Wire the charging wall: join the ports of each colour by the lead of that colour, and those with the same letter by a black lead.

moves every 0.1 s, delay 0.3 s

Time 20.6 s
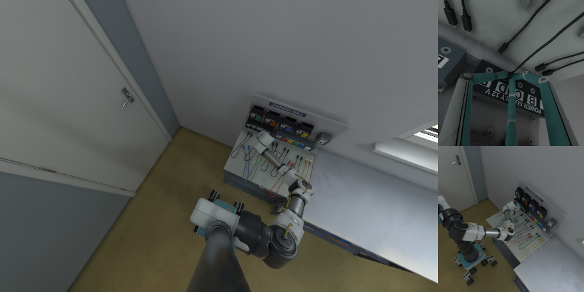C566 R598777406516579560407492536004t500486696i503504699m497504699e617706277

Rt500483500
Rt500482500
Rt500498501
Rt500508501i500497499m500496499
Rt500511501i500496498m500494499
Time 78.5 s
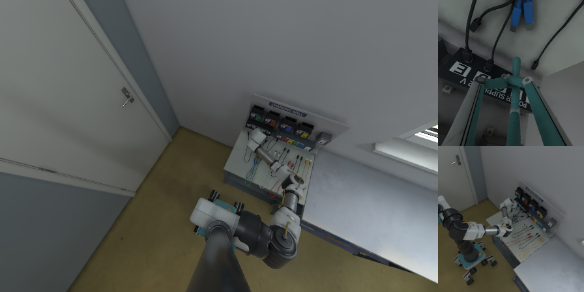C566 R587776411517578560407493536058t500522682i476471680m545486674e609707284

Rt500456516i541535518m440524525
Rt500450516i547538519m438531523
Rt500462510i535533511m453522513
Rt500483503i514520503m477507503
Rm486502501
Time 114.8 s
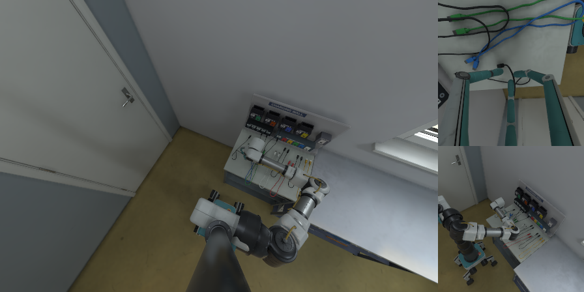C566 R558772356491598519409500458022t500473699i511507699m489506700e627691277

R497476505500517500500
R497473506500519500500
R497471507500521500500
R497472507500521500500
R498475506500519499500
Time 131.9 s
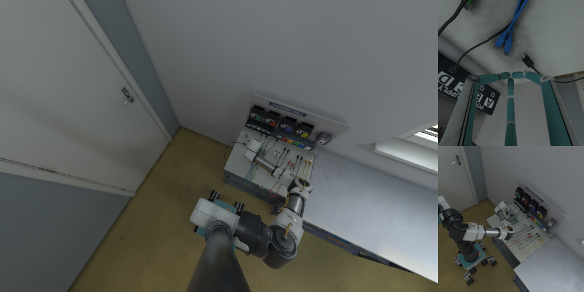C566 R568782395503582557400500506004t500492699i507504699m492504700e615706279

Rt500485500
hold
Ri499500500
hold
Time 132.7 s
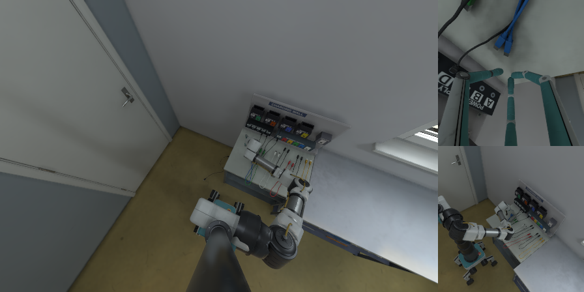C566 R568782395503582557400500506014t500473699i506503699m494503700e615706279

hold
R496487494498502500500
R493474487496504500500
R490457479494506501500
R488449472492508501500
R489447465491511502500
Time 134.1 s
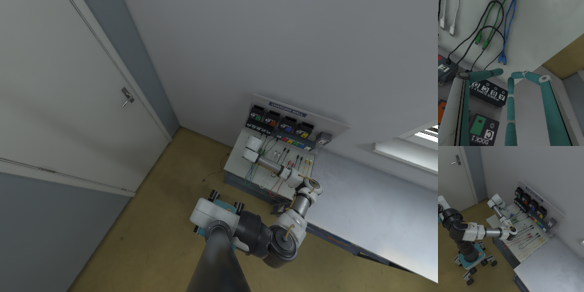C566 R566756365513592537408497539014t500473699i506503699m494503700e624698275

R509486442491523504500e523479484
R509487443492522504500e527469484
R509487446492521504500e528464483
R507490455493517504500e522472484
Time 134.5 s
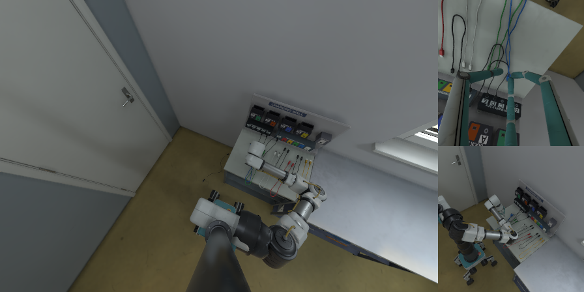C566 R570751344515596524422497563014t500473699i506503699m494503700e629697269

R505492467494513503500e517477487
R502496481496508502500e511486491
hold
R499498497
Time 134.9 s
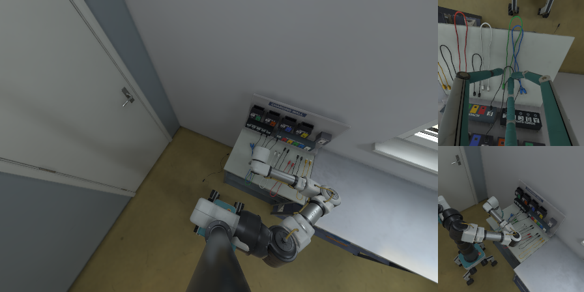C566 R573748328515598514438499578014t500473699i506503699m494503700e635689266

hold
hold
hold
B500501500
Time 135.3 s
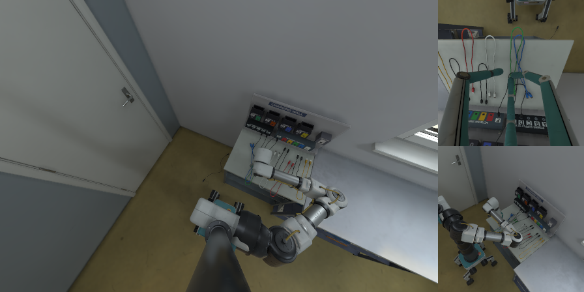C566 R573747322514598510443500582014t500473699i506503699m494503700e637685264

B500506500
R498499500 B500512500
B499519500
B499525500
B499531499
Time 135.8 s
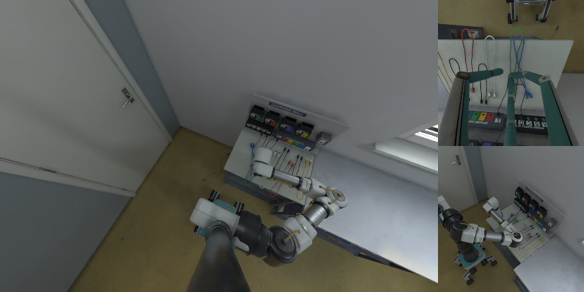C565 R572747323514599510443500582014t500473699i506503699m494503700e636685265

B499536499
B499542499
B498547500
B498552500
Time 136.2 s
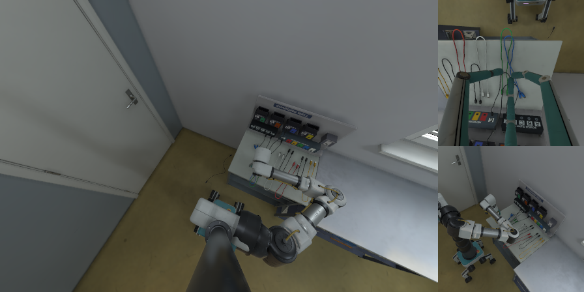C565 R571747323514599510443500582014t500473699i506503699m494503700e636685266

B498556499
B498560499
B498564499
B498567499
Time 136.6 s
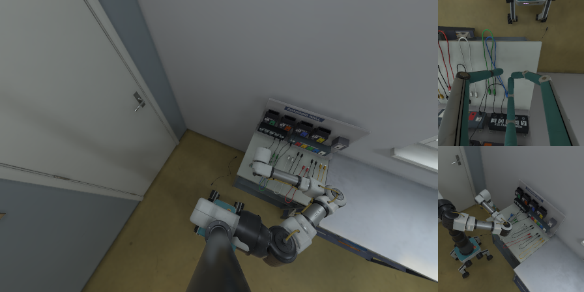C565 R571747323514599510443500582014t500473699i506503699m494503700e635685266

B498570499
B497573499
B497575499
B497575499
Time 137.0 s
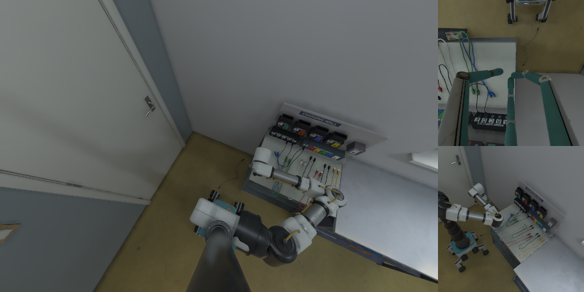C565 R572747323514599510443500582014t500473699i506503699m494503700e639685264

B498576499
B498576499
B498575499
B497574499
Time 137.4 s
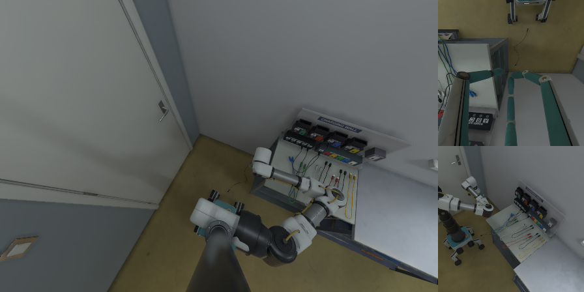C566 R573747323514598510443500582014t500473699i506503699m494503700e636685265

B497573499
B497571499
B498569499
B498566500
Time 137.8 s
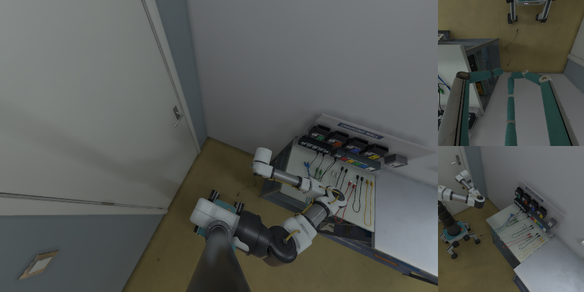C566 R573747322514599509443500582014t500473699i506503699m494503700e641685263

B498562500
B498557499
B498553499
B499549499
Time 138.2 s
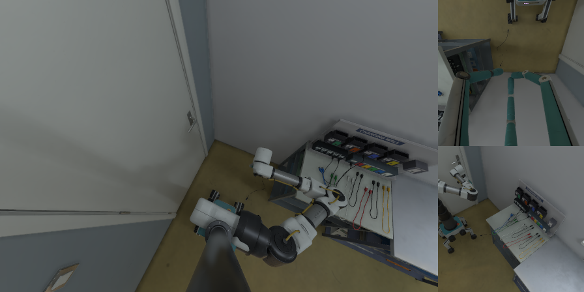C566 R574747322514598509443500582014t500473699i506503699m494503700e638685264

B499544499
B499538500
B498532500
B499527500
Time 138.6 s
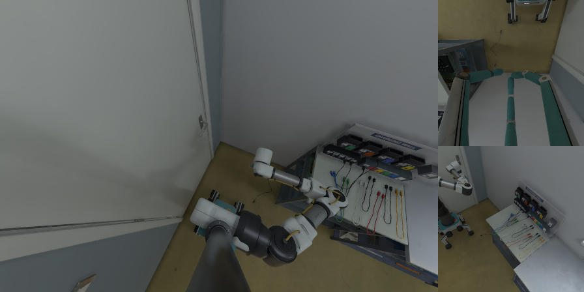C566 R574747322514598510443500582014t500473699i506503699m494503700e639685263

B499521499
B500514500
B500508500
hold
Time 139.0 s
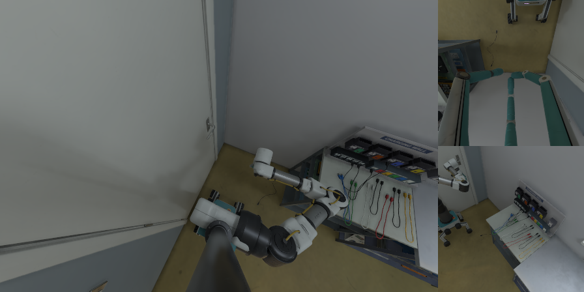C566 R575747322514598510443500582014t500473699i506503699m494503700e639685263

hold
hold
hold
hold
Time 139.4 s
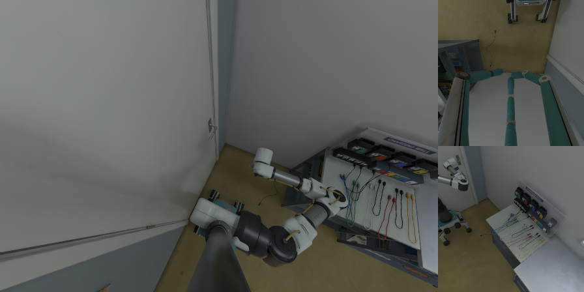C566 R575747322514599509443500582014t500473699i506503699m494503700e639685263

hold
B503500500
B512499500
B526498500
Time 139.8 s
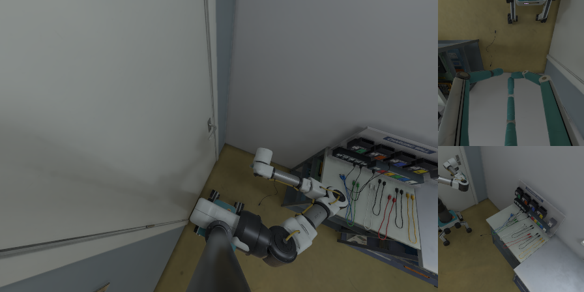C566 R574747322514599510443500582014t500473699i506503699m494503700e638685264

B540497500
B551497499
B559496499
R499499499 B563496499
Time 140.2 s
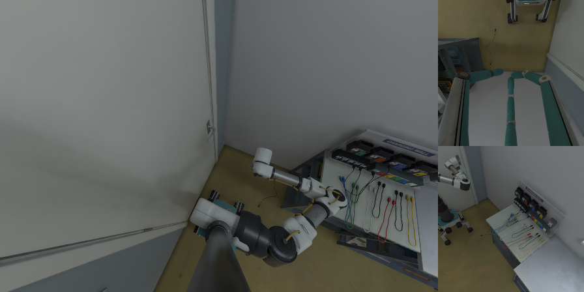C565 R574747323515598510443500582014t500473699i506503699m494503700e637685263

B562496500
B557497500
B549497500
B538498500
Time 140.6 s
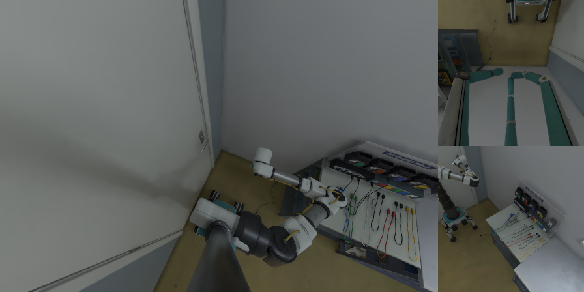C566 R573747322514599509443500582014t500473699i506503699m494503700e637685263

B524499500
hold
hold
hold
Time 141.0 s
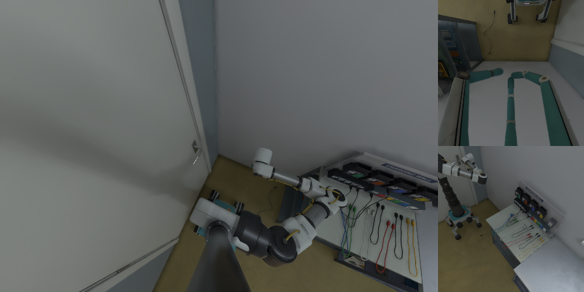C566 R573747322514599509443500582014t500473699i506503699m494503700e636685262

hold
hold
hold
hold
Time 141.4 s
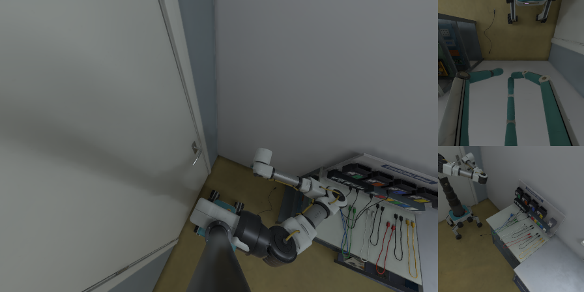C566 R573747322514598510443500582014t500473699i506503699m494503700e638685264

R503505494500505500500
R508512489500510500500
R514520481500516500500
R519525476500520500500
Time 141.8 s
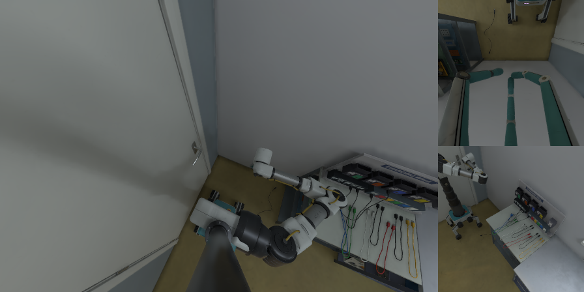C566 R574747322514599510443500582014t500473699i506503699m494503700e638685264

R521529473500523500500
R523531472500524501500
R523531471500524501500
R523531471501524500500
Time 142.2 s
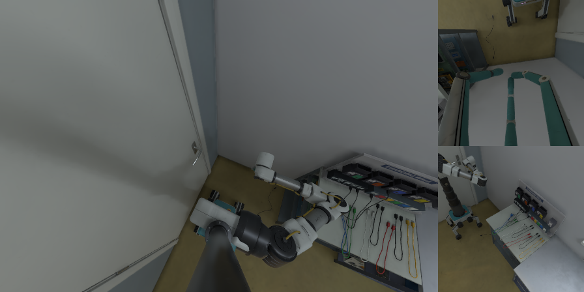C566 R579754316515599507460500592014t500473699i506503699m494503700e639688257

R522531471500524500500
R522531471500524500500
R523531471500524500500
R523531471500524500500
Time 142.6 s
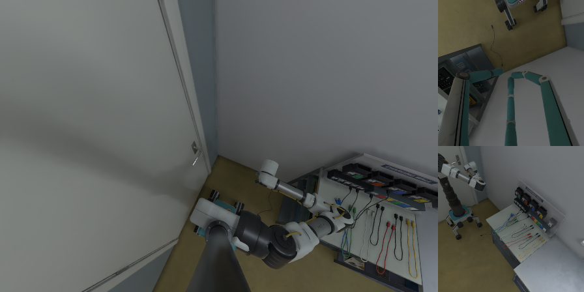C566 R587765306516599502488500599014t500473699i506503699m494503700e642692244

R523530471501524500500
R523530471501524501500
R523530470500524501500e504491465
R523531470500524501500e504489468
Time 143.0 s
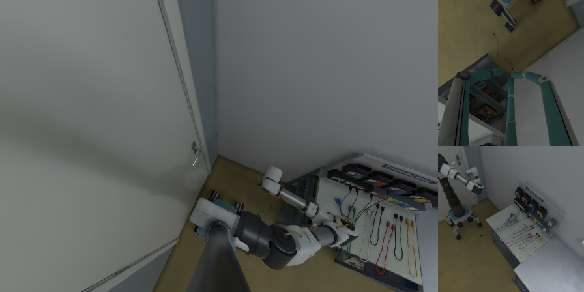C566 R595776296515599497516500599014t500473699i506503699m494503700e643693232

R521531470500524500500
R519533470499524500500
R516534471498523499500
R512536472496523499500
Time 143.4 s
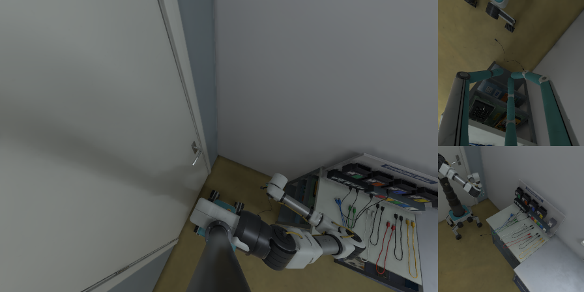C566 R604789284513599493547500588014t500473699i506503699m494503700e645691218

R507539473494523498500
R502541474493523498500
R499542474492522498500
R498542474492522498500
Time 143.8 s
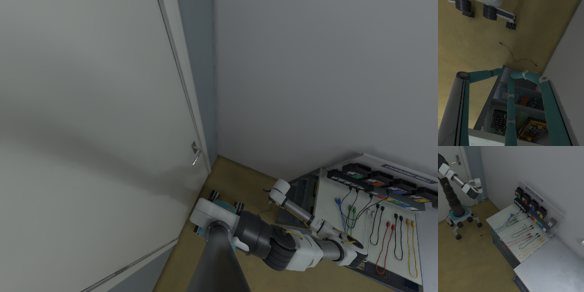C565 R608800276511599487567502574014t500473699i506503699m494503700e644691214

R497542474492522498500
R497542474492522498500
R498542473492522498500e490518505
R497542473492522498500
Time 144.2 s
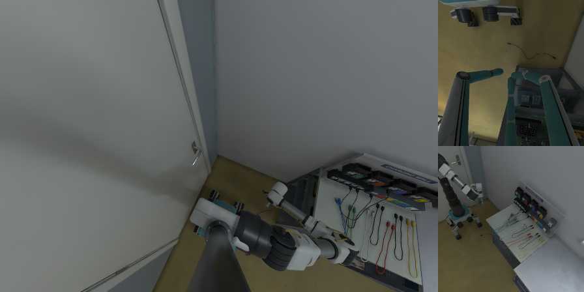C565 R609814266508597475584507553014t500473699i506503699m494503700e641698214

R498542473492522497500
R497543473493522498500
R498542473493522498500
R498542473493523498500
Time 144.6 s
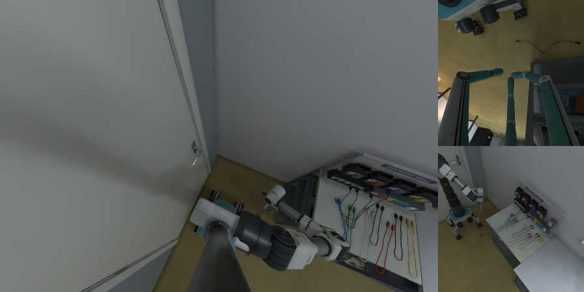C565 R607831255501593463596509525014t500473699i506503699m494503700e636707216

R497542473493523497500
R497542473493523497500
R497542471493522497500e483521505
R498542472494522498500
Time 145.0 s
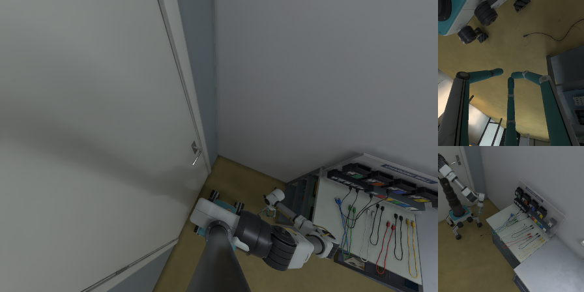C565 R606846245492589456600508498014t500473699i506503699m494503700e631714217

R498541473494521498500
R498538475494521498500
R498531479495517498500
R498522484497513498500
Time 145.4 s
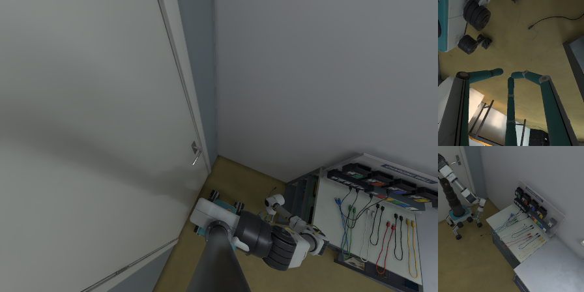C565 R605859236483586452597504474014t500473699i506503699m494503700e626720218

R499512490
hold
hold
hold
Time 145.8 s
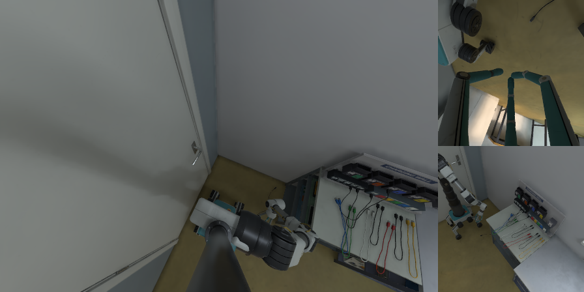C565 R604869229475584451589501455014t500473699i506503699m494503700e618728220

hold
hold
R500499500
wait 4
R499500500
R499504500e497508498
R499509500e495514495
R499514499e495521493
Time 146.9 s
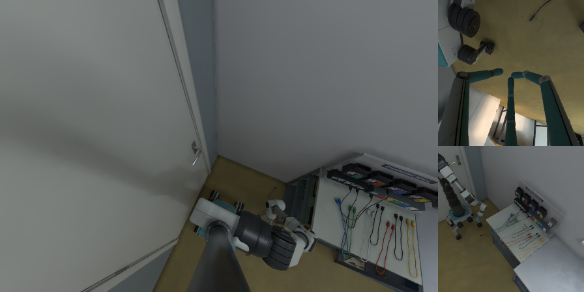C565 R604870229475584452589500455014t500473699i506503699m494503700e618728220

R499518499e495524494
R499522499e494528496
R499527499e492531498
R498528499e492532499
